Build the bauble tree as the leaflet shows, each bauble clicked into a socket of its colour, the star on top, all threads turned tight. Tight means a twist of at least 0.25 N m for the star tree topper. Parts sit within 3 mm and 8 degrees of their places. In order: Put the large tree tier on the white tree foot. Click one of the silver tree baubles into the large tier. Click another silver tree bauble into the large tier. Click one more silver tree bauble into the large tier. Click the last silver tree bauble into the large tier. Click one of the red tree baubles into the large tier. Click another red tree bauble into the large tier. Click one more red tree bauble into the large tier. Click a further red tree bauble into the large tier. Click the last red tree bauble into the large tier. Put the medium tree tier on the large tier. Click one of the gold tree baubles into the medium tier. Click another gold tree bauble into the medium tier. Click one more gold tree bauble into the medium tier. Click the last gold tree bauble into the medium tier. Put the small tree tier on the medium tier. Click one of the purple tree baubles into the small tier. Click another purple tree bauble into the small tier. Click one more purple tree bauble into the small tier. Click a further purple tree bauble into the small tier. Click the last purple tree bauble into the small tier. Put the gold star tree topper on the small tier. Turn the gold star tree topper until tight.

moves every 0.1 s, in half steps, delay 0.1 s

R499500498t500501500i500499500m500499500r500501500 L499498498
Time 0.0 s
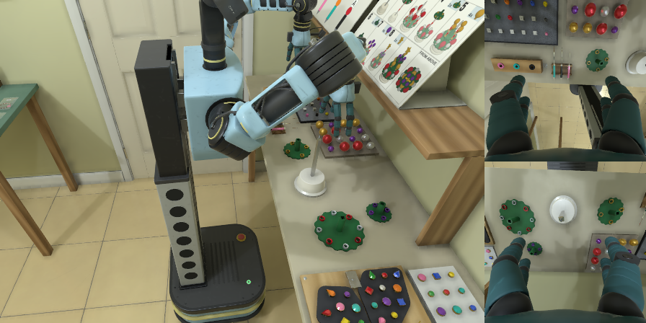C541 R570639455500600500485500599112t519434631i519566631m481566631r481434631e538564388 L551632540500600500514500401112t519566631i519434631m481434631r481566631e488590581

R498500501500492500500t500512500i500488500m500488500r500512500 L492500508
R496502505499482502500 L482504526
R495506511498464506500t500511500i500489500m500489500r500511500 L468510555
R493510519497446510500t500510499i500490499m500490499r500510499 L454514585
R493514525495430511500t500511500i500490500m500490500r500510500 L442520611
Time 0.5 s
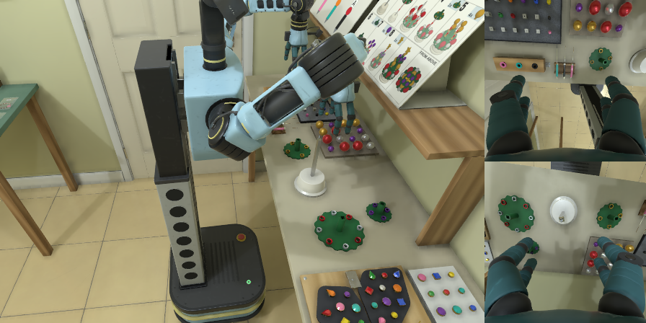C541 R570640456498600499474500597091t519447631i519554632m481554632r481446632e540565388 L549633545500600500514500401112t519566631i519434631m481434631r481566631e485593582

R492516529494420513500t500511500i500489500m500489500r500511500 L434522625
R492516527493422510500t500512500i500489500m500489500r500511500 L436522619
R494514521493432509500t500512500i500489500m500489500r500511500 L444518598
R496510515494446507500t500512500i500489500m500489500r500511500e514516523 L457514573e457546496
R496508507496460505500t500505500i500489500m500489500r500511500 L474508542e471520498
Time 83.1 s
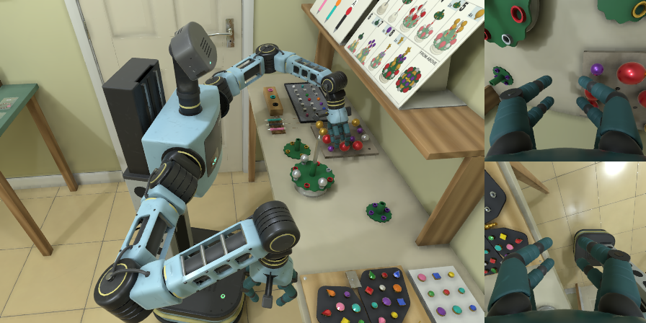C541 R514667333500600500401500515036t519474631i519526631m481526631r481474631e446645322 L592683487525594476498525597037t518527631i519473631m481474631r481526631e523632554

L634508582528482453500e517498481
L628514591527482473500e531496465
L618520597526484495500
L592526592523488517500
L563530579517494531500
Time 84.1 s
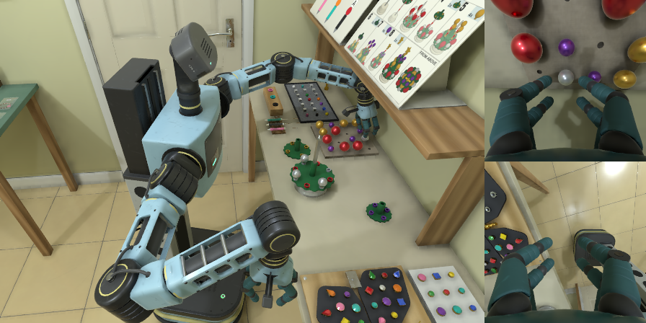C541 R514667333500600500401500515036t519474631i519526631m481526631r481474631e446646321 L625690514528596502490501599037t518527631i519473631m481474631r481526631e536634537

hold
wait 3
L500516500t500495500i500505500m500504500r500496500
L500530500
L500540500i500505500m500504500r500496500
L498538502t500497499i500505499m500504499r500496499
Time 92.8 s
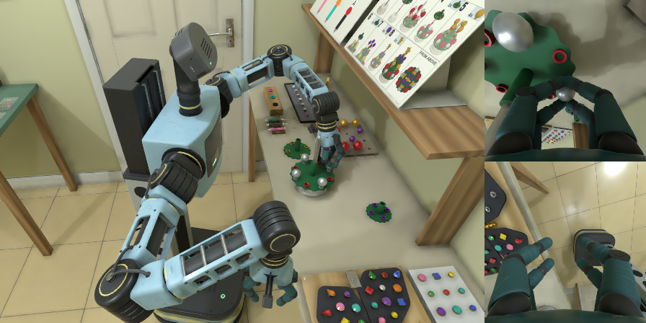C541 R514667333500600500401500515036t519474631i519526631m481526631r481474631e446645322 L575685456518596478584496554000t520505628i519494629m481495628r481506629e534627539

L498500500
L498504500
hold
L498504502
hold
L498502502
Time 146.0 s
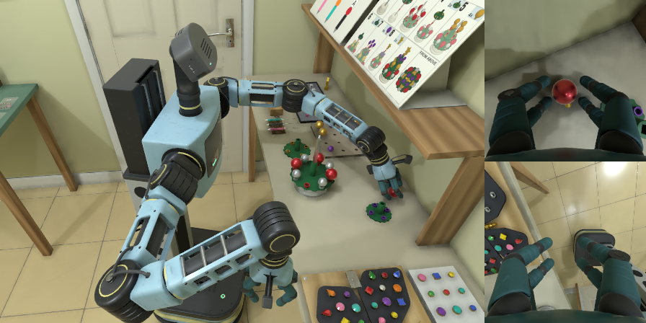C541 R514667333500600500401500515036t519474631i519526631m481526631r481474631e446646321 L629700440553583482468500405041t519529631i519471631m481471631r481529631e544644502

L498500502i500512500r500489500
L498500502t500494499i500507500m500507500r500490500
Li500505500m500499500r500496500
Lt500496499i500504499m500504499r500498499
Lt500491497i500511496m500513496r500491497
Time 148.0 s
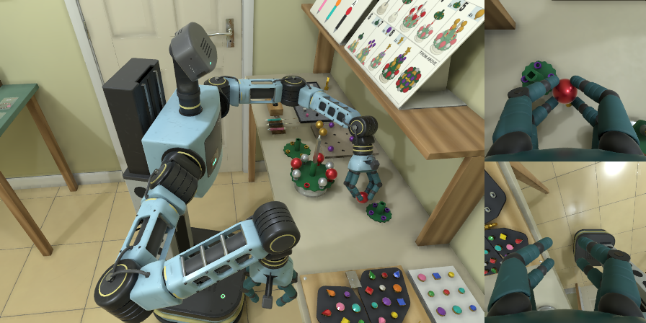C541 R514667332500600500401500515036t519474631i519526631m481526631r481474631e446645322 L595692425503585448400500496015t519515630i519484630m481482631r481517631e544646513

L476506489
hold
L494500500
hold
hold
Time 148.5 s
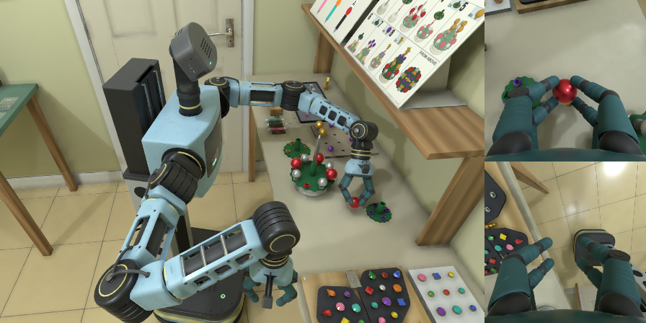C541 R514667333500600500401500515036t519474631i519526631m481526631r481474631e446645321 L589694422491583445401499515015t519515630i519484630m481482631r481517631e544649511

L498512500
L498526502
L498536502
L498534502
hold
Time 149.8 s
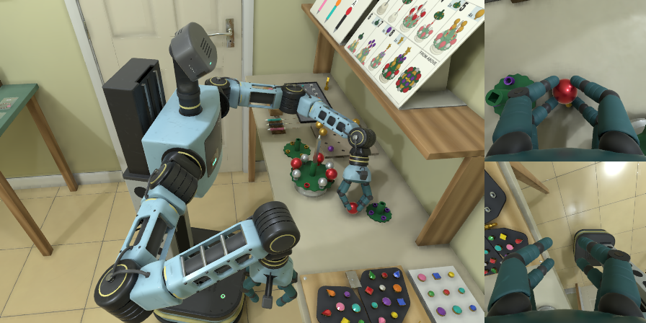C541 R514667333500600500401500515036t519474631i519526631m481526631r481474631e446645322 L589700422491583445401499515016t519515631i519483631m481481631r481518631e544652511

L498498502t500505500i500495500m500495500r500505500
L498494502t499514500i500488500m500488500r500512500
L498478502t499515500i500486500m500488500r500513500
L498456502t499509500i500492500m500494500r500507500
L498430502t500502500i500497500m500499500r500502500
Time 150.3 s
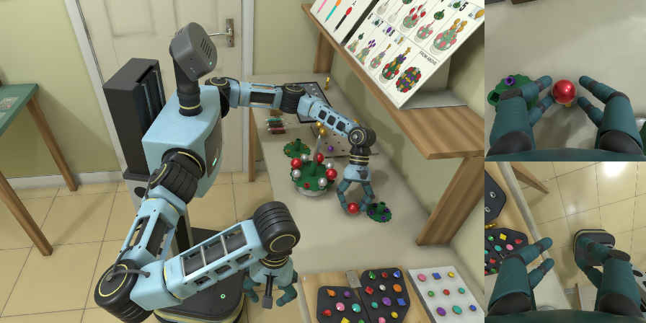C541 R514667332500600500401500515036t519474631i519526631m481526631r481474631e446645321 L589699422491583445401499515042t519530631i519471631m481470631r481529631e544652511

L498416502i500501500
L498430502
hold
hold
hold
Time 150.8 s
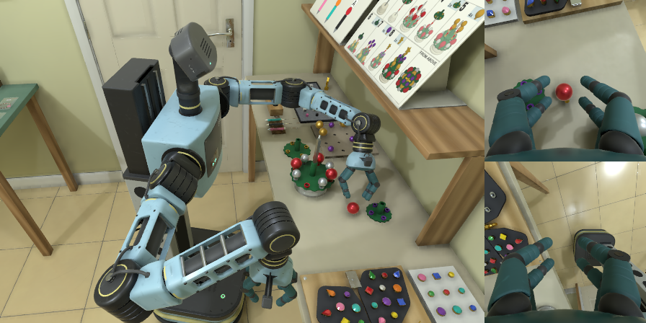C541 R514667332500600500401500515036t519474631i519526631m481526631r481474631e446645322 L589686422491583445401499515043t519529631i519471631m481471631r481530631e544646511

hold
L498498502
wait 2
R509502514498484500500t500497500i500503500m500503500r500497500 L497486516496490500500
R521504525498466500500 L495470532490478500500
R542510544496440500500 L491446560484462499500
R557512562496418498500 L486430585480450499500e464478634
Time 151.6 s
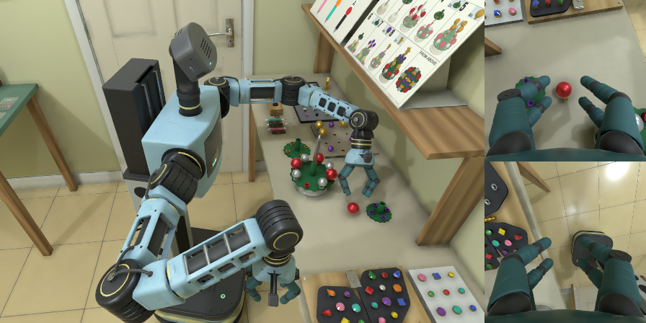C541 R515668334499600499400500509039t519472631i519528631m481527631r481473631e447644321 L589685423494582443401500511043t519529631i519471631m481471631r481530631e544646515

R571518575494398498500 L475422611480448499500e448472648
R580520583494384496500 L468426632486456501500
R584522588494378494500 L458438644498472502500
R586522590496376492500e581448515 L454456652510490506500
R588524592496376490500 L449474656522508507500
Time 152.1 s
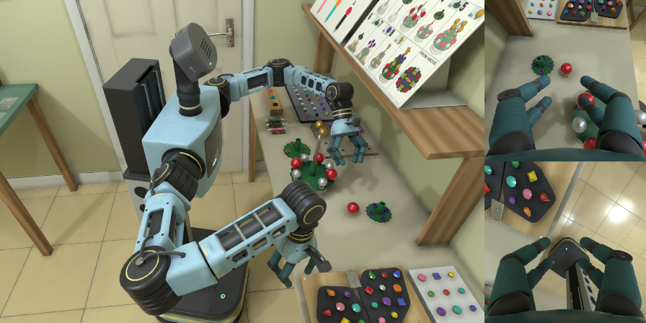C541 R531672349502600495422499438041t519471631i519529631m481529631r481471631e460635321 L584670448515576436402501478043t519529631i519471631m481471631r481530631e534641542

R590524594498374490500 L445486657530520507500
R592524598497374486500 L443494657536528506500
R594524600499374484500 L441498657540530506500
R597524604503376482500e584480536 L439502657542532506500
R597524606505376480500 L437502655542530504500
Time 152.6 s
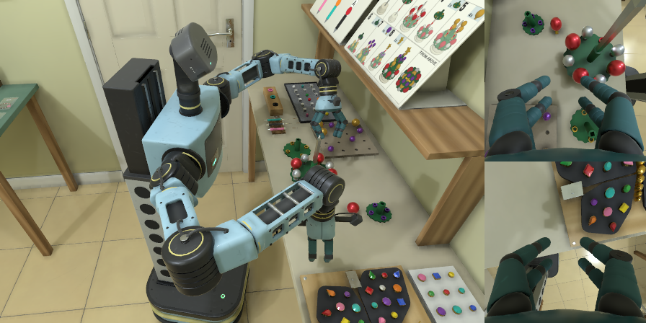C541 R550677368512599499497499400041t519471631i519529631m481529631r481471631e477627326 L574668479505588452400501491042t519529631i519471631m481471631r481529631e520640558

R597524610509376478500 L437502655540526504500
R597524614513376475500 L434500653540520502500
R597522620519380475500 L434498653540516502500
R597522622525384475500 L434496653538512500500
R595522626533388477500 L434494651536510500500
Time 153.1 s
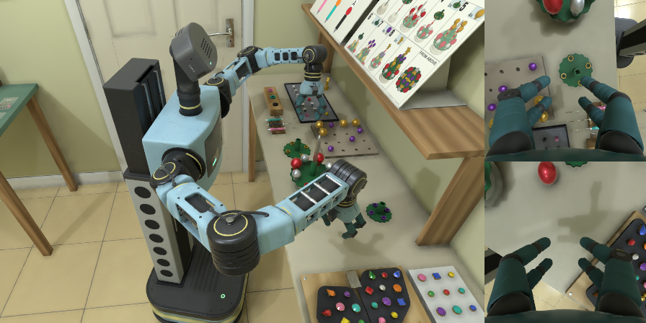C541 R570682391517597520573501432041t519471631i519529631m481529631r481471631e495627336 L561668511500597476400501506042t519529631i519471631m481471631r481529631e506640568

R593522624537394480500 L438494645536510500500
R581520615539410484500 L443494627532510501500
R568516597536428488500 L454494604526510501500
R549512572530448493500 L469496567518506501500
R532506549522466495500
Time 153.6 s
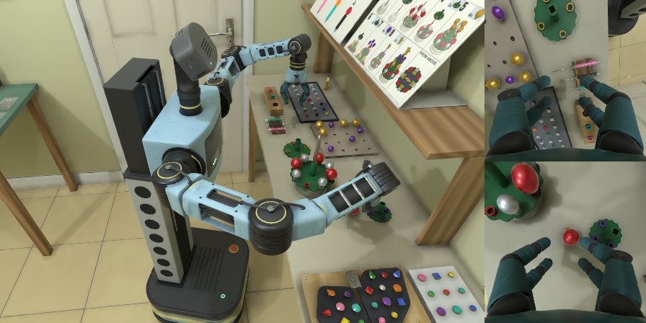C541 R587686415503587549600502491041t519471631i519529631m481529631r481471631e514638353 L551667537500600497401501513042t519529631i519471631m481471631r481529631e489642573

R517504527514482497500
hold
hold
hold
R496498500500500498500
hold
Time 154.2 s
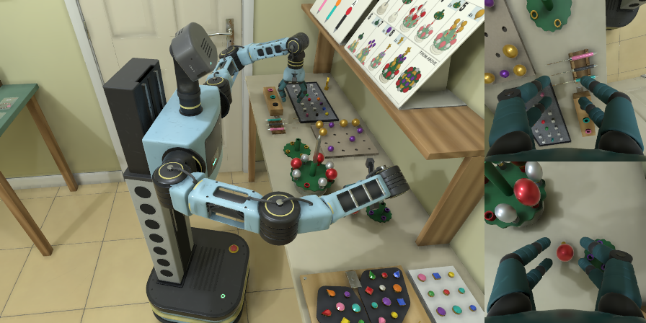C541 R590686420498583556600501503041t519471631i519529631m481529631r481471631e519642362 L549667540500600500401500514042t519529631i519471631m481471631r481529631e487642574

R498498498
hold
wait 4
R496498498
L498498496
hold
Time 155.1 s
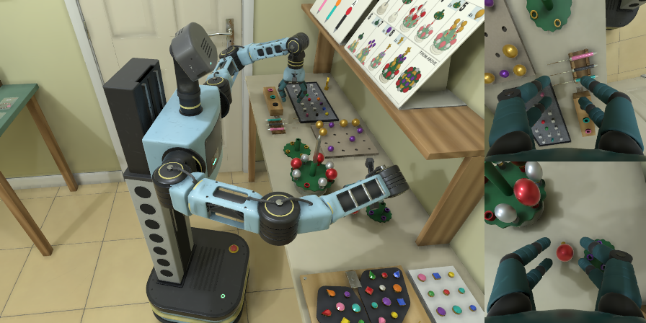C541 R590686420499583556600500503041t519471631i519529631m481529631r481471631e519642362 L549667540500600500401500514042t519529631i519471631m481471631r481529631e487642574

hold
hold
hold
R496526498
R496552498500502500500e500518498
R496568496
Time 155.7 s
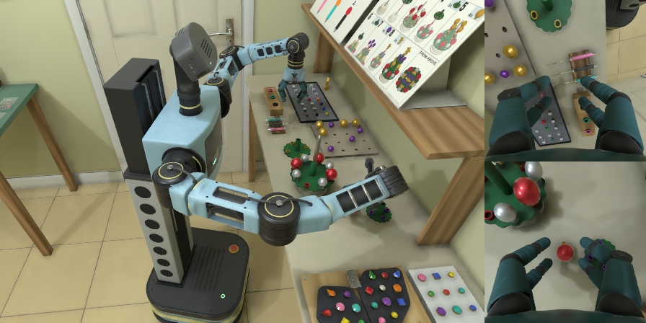C541 R590688420498583556600500503041t519471631i519529631m481529631r481471631e519642361 L549667540500600500401500514042t519529631i519471631m481471631r481529631e487642574

R496566496
R496552498
R496536498
R498520500 L496498498
hold
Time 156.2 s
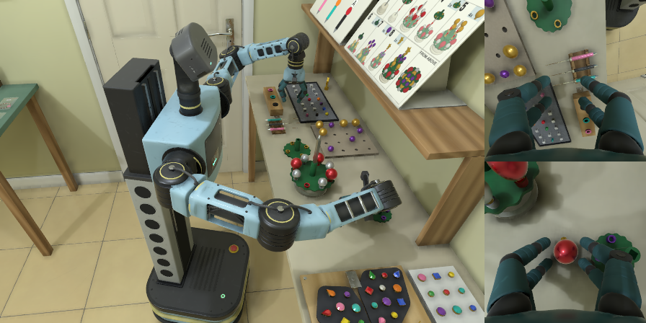C541 R589699420499583556600500502041t519471631i519529631m481529631r481471631e518647361 L549667540500600500401500514042t519529631i519471631m481471631r481529631e487642574

R498502498
L498498498
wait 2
Rt500512500i500488500m500488500r500511500
R498500500
Rt500512500i500488500m500488500r500511500
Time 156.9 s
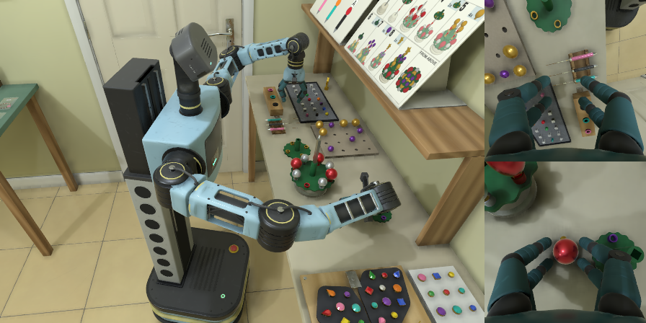C541 R589700420499583556600500502032t519476631i519525631m481524631r481475631e518648361 L549667540500600500401500514042t519529631i519471631m481471631r481529631e487642574

Rt500502499i500496499m500496499r500504499
Rt500504498i500492497m500493497r500507498
Rt500508497i500487495m500489496r500511496
R498498498t500508497m500489496r500510496
R498494498
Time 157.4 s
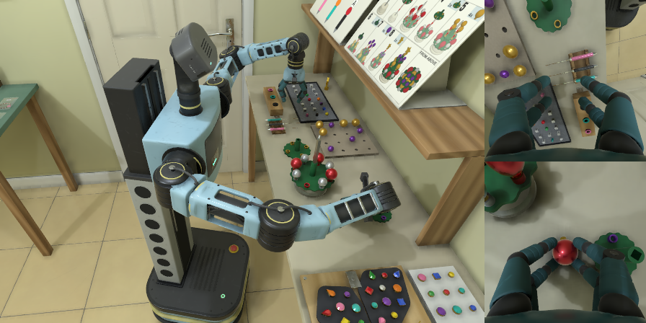C541 R589700420499583556600500502021t519482630i519519631m481517630r481483630e519648361 L549667540500600500401500514042t519529631i519471631m481471631r481529631e487642574

R496476498
R496456498498506500500
R488444497482528501500r500508497
R478444495464556502500
R468452493450582506500t500507498i500488496m500490496r500509497
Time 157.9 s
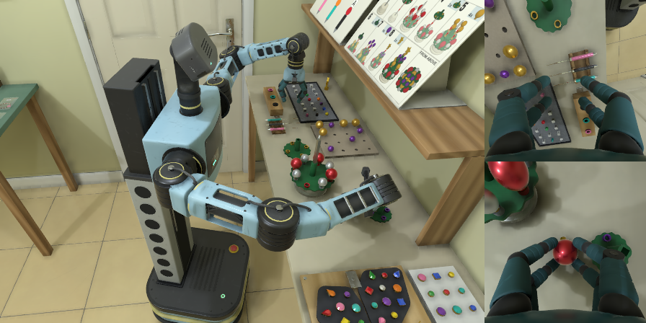C541 R589694419503586552600500494020t519482630i519519631m481517630r481483630e518645360 L549667540500600500401500514042t519529631i519471631m481471631r481529631e487642574

R460460496444602510500t500509497i500486494m500488495r500511496e486392507
R454466496449614518500t500510496i500484493m500486494r500513495
R450468498455622522500i500483493m500485494r500514494
R448468498465626526500m500486495r500514495
R444468502473628525500
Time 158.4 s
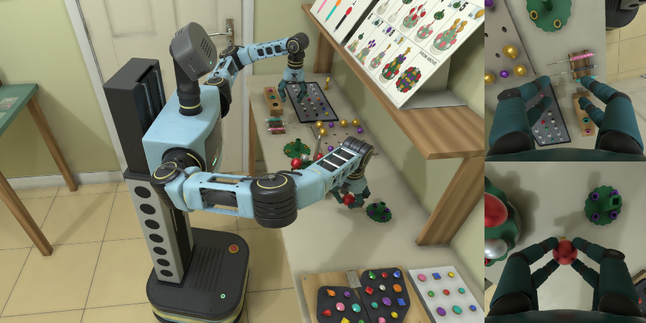C541 R581687418515598511571497430019t519483630i519518630m481516630r481484629e515625360 L549667540500600500401500514042t519529631i519471631m481471631r481529631e487642574

R442468506481628525500
R440470511485630525500e504466552
R441470517491630524500e502472544
R443472520497630524500e499476534
R445472526501630524500
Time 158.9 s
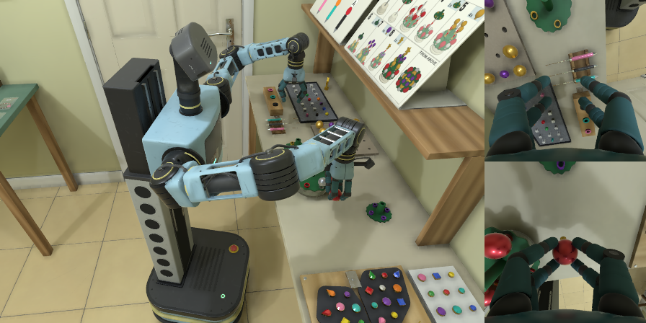C541 R570681419498600492491492401019t519483630i519518630m481516630r481484630e516616370 L549667540500600500401500514042t519529631i519471631m481471631r481529631e487642574

R445474530505630524500
R450476536511630524500
R450478540517628523500
R454478546523628523500e478484465
R458478548527624519500e470478455
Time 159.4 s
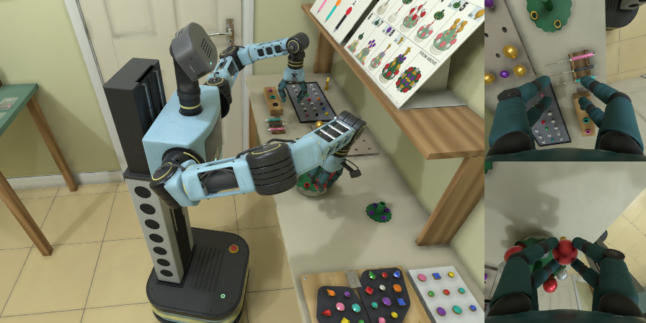C541 R559677426482598508418490444019t519483630i519518630m481516630r481484630e514613370 L549667540500600500401500514042t519529631i519471631m481471631r481529631e488642574

R464478546531612515500e466476451
R472480539530594511500
R479484531526568507500
R487490521518546503500
R493492512512526501500
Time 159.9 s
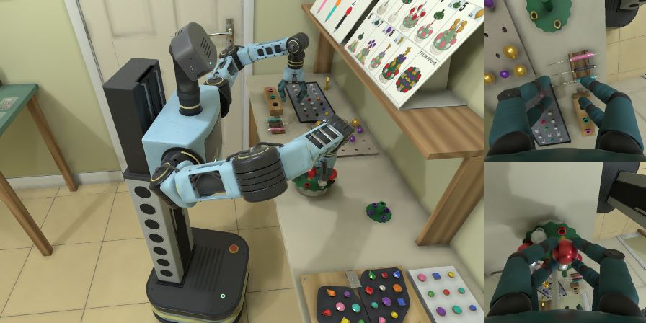C541 R554673435490593535401487506019t519483630i519518630m481516630r481484630e508608361 L549667540500600500401500514042t519529631i519471631m481471631r481529631e487642574

Rt499506498i501489496m501493497r501508497
Ri501489496m501493497r501508497
Ri501489496m501493497r501508497
Ri501489496m501492497r501508497
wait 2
R496520498508500496500
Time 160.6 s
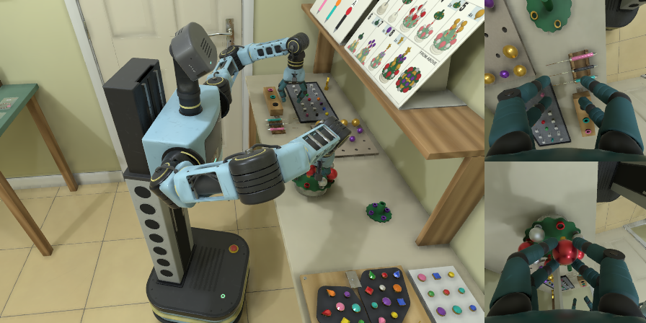C541 R553672437492591540402486514020t519482630i519518630m481517630r481484630e506607359 L549667540500600500401500514042t519529631i519471631m481471631r481529631e487642574

R496540498514500491500
R494552498518500491500
R496548496514500493500t499507498i501488496m501491497r501509497
R496538498510500496500i501489496m501492497r501508497
R498530498i501489496m501492497r501508497
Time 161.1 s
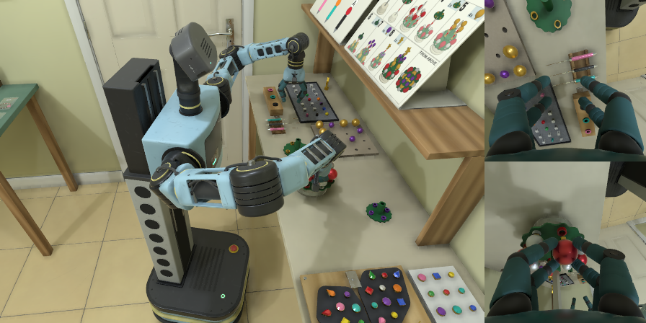C541 R553680437496588547401489513020t519482630i519518630m481517630r481484630e506611355 L549667540500600500401500514042t519529631i519471631m481471631r481529631e487642574

R498522498i501489496m501492497r501508497
R498516498
hold
hold
hold
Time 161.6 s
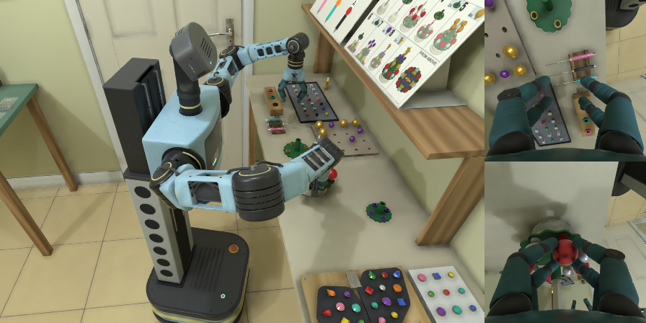C541 R553684437497587548401489512020t519482630i519518630m481517630r481484630e507614354 L549667540500600500401500514042t519529631i519471631m481471631r481529631e487642574

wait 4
R498506500
R498512502
R496518502
R496520502t500508498i501487496m501490497r501510497
R496520502t500509497i501485495m501488496r501512495
R498516502500500500500t500510497i500483494m500485494r500514494
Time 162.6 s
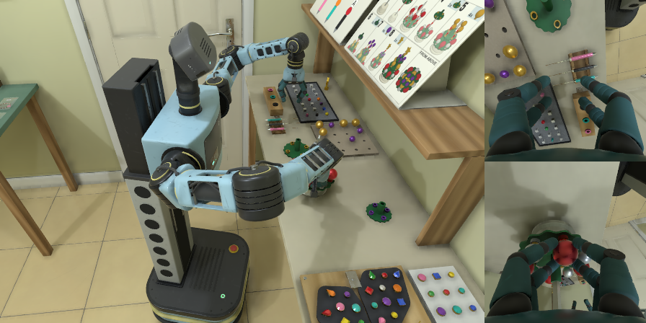C541 R553685437497587548401490513019t519482630i519518630m481517630r481484630e507614354 L549667540500600500401500514042t519529631i519471631m481471631r481529631e487642574

R498508498
R498498496
R498492496i500484494
R496486496
hold
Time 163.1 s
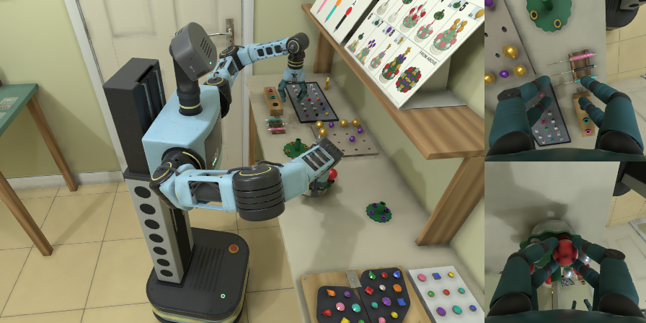C541 R553684437497588548401490513019t519483630i519518630m481516629r481484629e507614354 L549667540500600500401500514042t519529631i519471631m481471631r481529631e488642574

Rt500506498i500490497m500491497r500508497
Rt499507498i500488496m500489496r500511496
Rt499509497i500486495m500487495r500513495
R498496496t499510496i500484494m500485494r500515494
hold
hold
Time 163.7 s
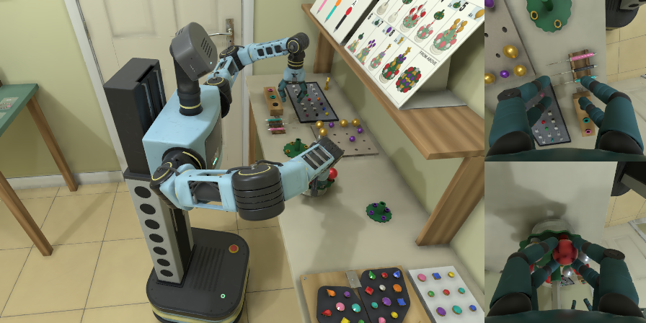C541 R553683437497588548401490513019t519482630i519518630m481516630r481483630e506613354 L549667540500600500401500514042t519529631i519471631m481471631r481529631e487642574

R498498496t500505498i500492497m500493497r500508497 Lt500498500i500503500m500504500r500496500
R498502496t500500501i500501500m500501500r500499500 L498500498t500493499i500511498m500512498r500489498
R498504496t500498500i500502500m500502500r500498500 Lt500497499i500505499m500505499r500495499
R498506496t500497500i500503500m500503500r500497500 Lt500501500i500499500m500498500r500502500
R498504498 L498498498i500495501r500505501
R498498498 L498498498500498500500
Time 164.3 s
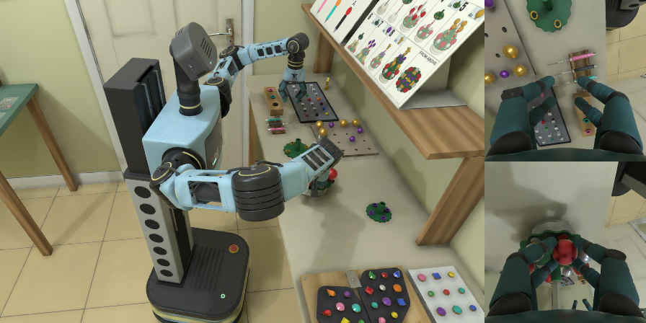C541 R553684437497588548401490513023t519480630i519520630m481518630r481481630e507614354 L549667540500600500401500514033t519526630i519477630m481477630r481524630e487642574

R500480498m500501500r500499500 L498500492502486500500
R500458492 L499502486504468500500
R491444466496500500500m500502500 L501506476506444500500
R479442435492502498500t500498501i500502501m500503501r500498501 L503510468508422500500
R461454396486502499500m500503501e429474443 L502514460510404502500
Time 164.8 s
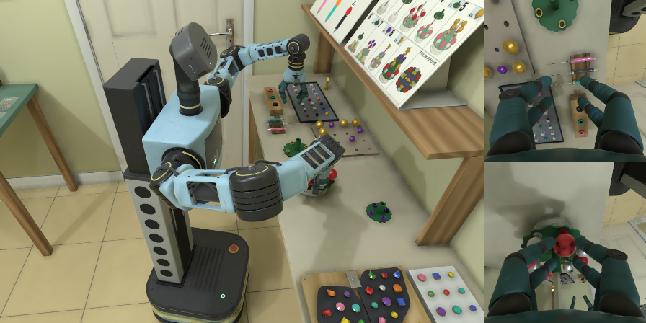C541 R553679435497588548401490513026t519479630i519521630m481520630r481479630e505612353 L550668538499600501400499500039t519528631i519472631m481472631r481527631e489642573

R448468366482502499500t499498501i500502501m500503501r500497501e413482430 L502516454510392504500
R440480350478502501500e403494424 L502516452510384506500
R435486345478500501500i500501500e400518418 L502516450510382508500
R435488345478500501500t500499500i500501500e402544416 L502518448511382512500
R435490343476500501500e404566420 L500518446511382514500
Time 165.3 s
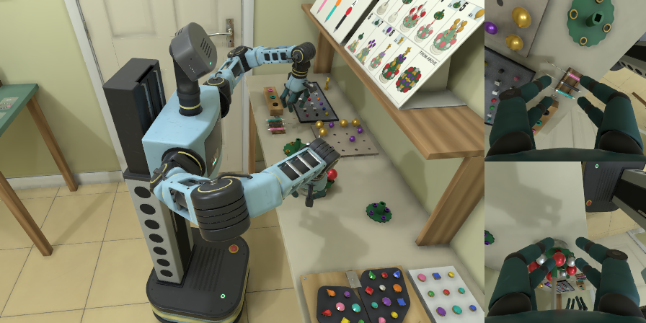C541 R545673414499592539401493516030t518477631i519523631m481523631r481477631e488610339 L550671531494600506421499439040t519528631i519472631m481472631r481528631e497641571

R437490341476500501500i500501500 L500518442509382516500e545492480
R437490341474500501500e405580442 L497518440505380518500e539492482
R437488341474500501500 L499518436503382520500
R435490343474500501500 L499520434499382522500
R435490343474502503500 L503520428493384524500
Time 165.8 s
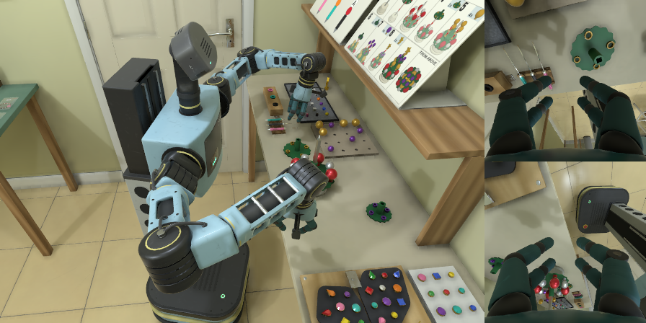C541 R532670379500597524402496517032t519476631i519524631m481523631r481476631e467625324 L550675518478598500499500400040t519528631i519472631m481472631r481528631e506640567

R435490343474502503500 L505520426489386524500
R437490345474500503500 L507518430485398525500
R440490350474500501500 L507514438485414521500
R446492370476500501500 L506510454485436517500
R455494394480500503500 L505506468488456511500
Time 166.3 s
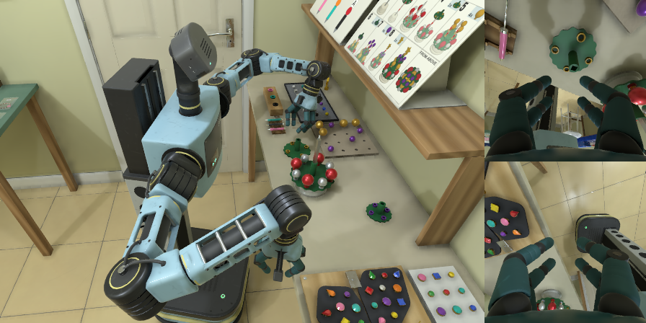C541 R520668347501600509402499518032t519476631i519524631m481523631r481476631e451641321 L551679503471592474567501426040t519528631i519472631m481472631r481528631e509641566

R471496431 L501504482
Re490500500
R493498488494500502500 L500500498498496500500
hold
L498500502
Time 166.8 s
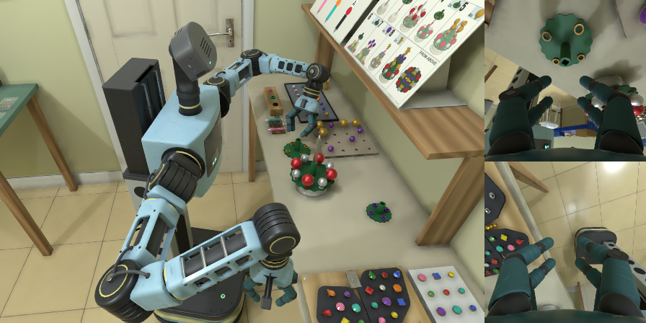C541 R514667333500600501402500518032t519476631i519524631m481523631r481476631e446646322 L552680498473589464580501440040t519528631i519472631m481472631r481528631e509641566

hold
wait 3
R500500502 L498500502
hold
hold
R498500502
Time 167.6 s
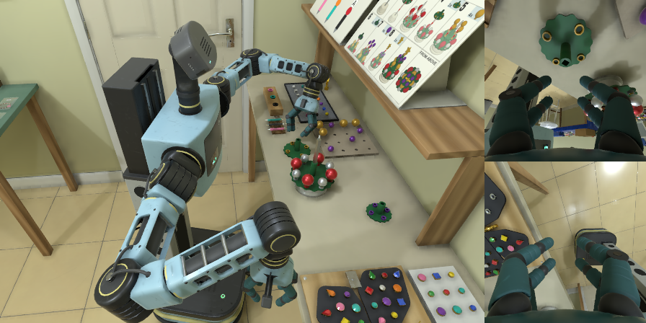C541 R514667333500600500402500518032t519476631i519524631m481523631r481476631e446645321 L552680499473589464581501441040t519528631i519472631m481472631r481528631e508641566

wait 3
L498522502
L498546502498502498500
L496562502
L498560500
L498546500
